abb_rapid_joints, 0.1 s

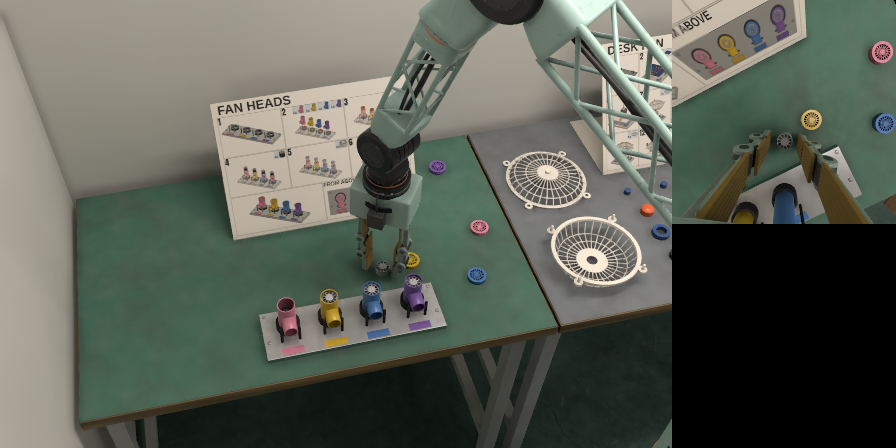R joints 56 53 108 0 19 70, 450 -613 836, 0 0 -100, -82 57 0, 52. Torso joints 215. Base. Camera 758 382 2144, -14 -64 -75, -98 22 -1
MoveAbsJ [55.6,52.5,108.0,-0.3,19.3,69.7], vmax, fine, tool0;
g_MoveTo 52.1;
Set_torso [215.2];
Set_base [0.0,0.0,0.0];

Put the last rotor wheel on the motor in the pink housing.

MoveAbsJ [55.6,52.5,108.2,-0.3,19.1,69.6], vmax, fine, tool0;
g_MoveTo 23.1;
Set_base [0.1,0.0,0.0];
